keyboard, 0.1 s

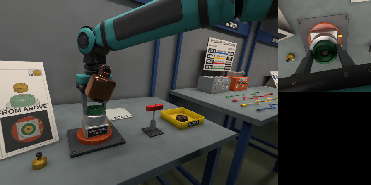R -145 185 463, 0 100 0, 79 0 61, 57. Camera 306, 2 24 97, 100 -7 0

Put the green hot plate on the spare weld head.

> f1 x10
